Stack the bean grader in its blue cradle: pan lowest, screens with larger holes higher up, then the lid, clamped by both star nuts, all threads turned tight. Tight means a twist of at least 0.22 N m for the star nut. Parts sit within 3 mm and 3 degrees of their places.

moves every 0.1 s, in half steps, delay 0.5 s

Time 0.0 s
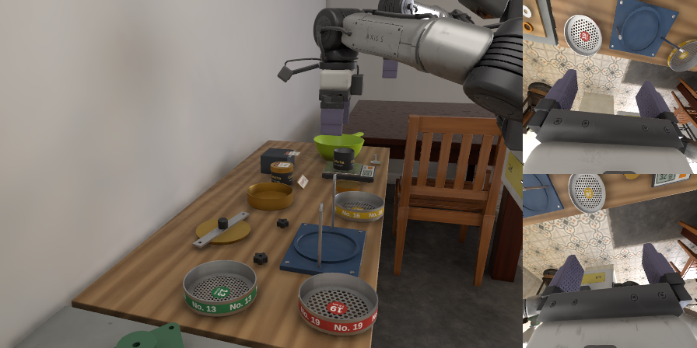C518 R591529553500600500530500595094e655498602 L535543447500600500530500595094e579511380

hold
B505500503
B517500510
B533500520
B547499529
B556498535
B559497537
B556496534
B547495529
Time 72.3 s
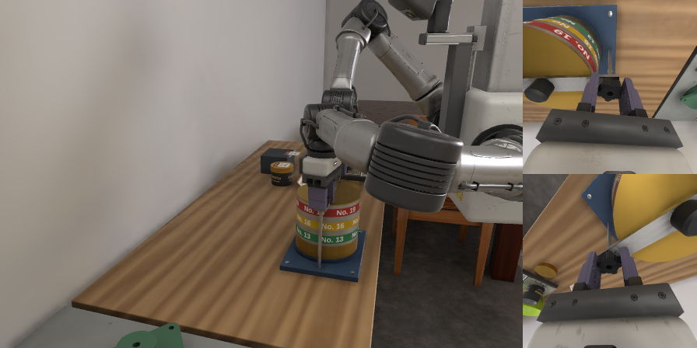C518 R546587503500600500429500429033e573492563 L531587455500600500450500414034e547539375

R501500502500502500500 L500500500500520500500
L501500502500522500500
L501500502500532500500
L501500502500542500500
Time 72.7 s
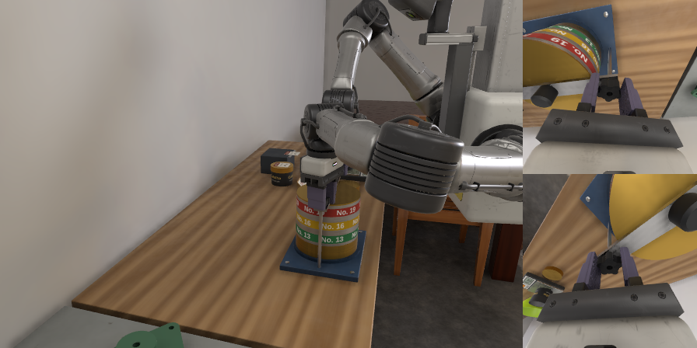C518 R546587503500600500425500434033e574491562 L531587455500600500439500421033e548539375

L501500502500534500500
hold
hold
hold
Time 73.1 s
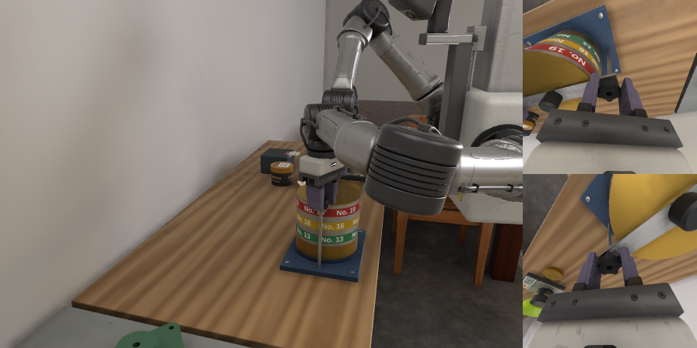C518 R546587503500600500425500434033e574491562 L531587454500600500426500433033e547540375

R499500503500502500517 L503500501500504500518
hold
hold
hold
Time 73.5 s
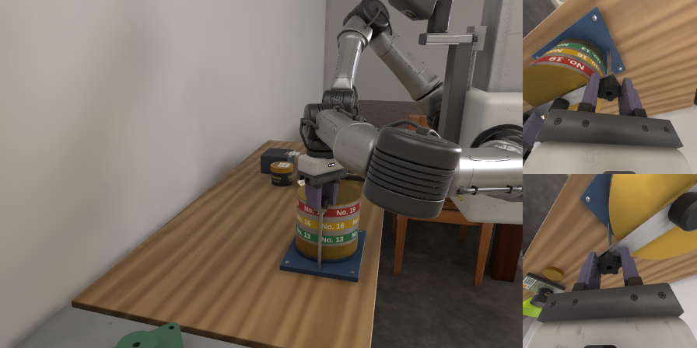C518 R546587503500600500425500434033e574491562 L531587455500600500417500444032e547541375

hold
hold
R502486499 L500486500e503486501
R502464499 L500464500e506476501
R508440505 L503442493e512468497
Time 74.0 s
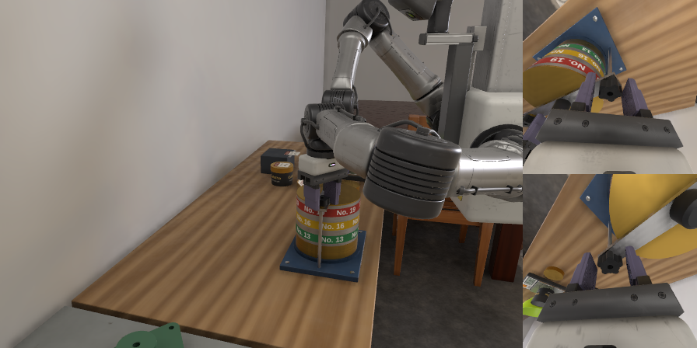C518 R546587503500600500424500435050e574491562 L531587455500600500416500445050e547541375

R524428516 L512428481
R543420527 L524420466
R557422535 L532420454
R557432535 L533430451
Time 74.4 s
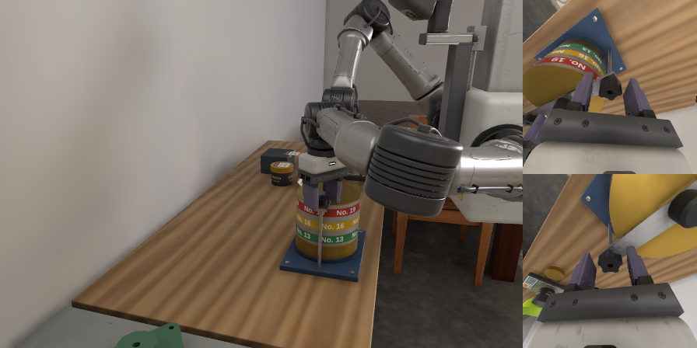C518 R546584503500600500424500435050e575489563 L531584455500600500416500445050e548538375

R549448529e542496556 L526446458
R532468520e518508543 L516468473
R514486510
hold
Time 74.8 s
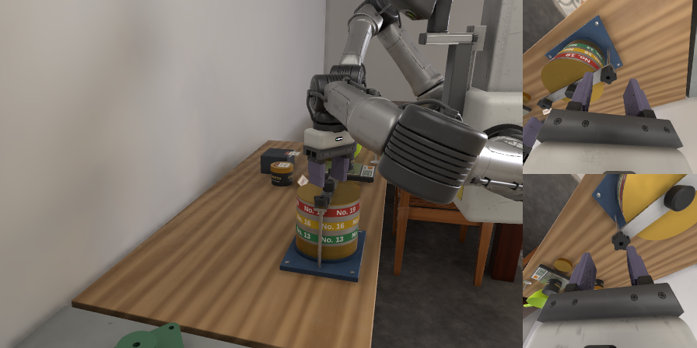C518 R552570507499600500424499435050e583485569 L534570450500600500416500445050e551534372

L500500500
hold
hold
hold
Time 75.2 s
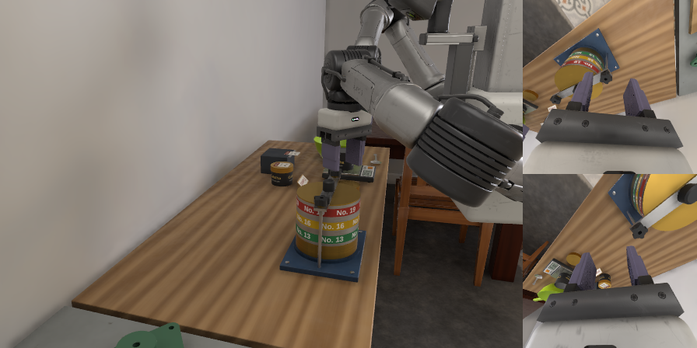C518 R561560512499600500424499435050e593483581 L539561443500600500416500445050e559532365

hold
hold
hold
hold
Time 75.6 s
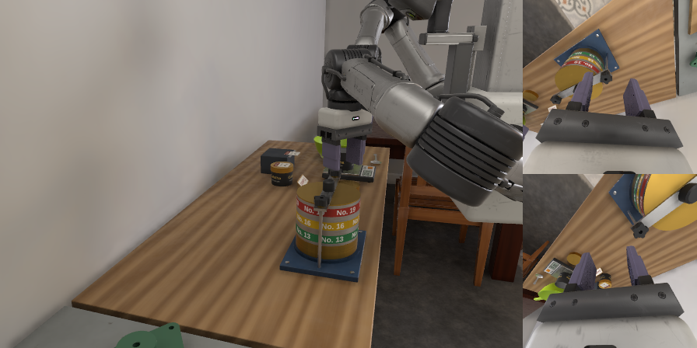C518 R561561512500600500424500435050e592483581 L539561443500600500416500445050e559532365

hold
hold
hold
hold
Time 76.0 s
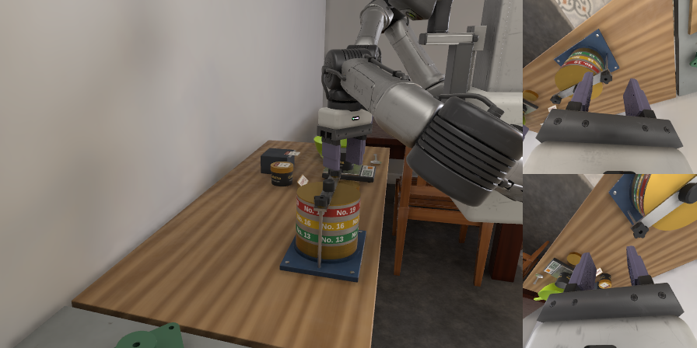C518 R561561512500600500424500435050e592483581 L539561443500600500416500445050e559532365

done
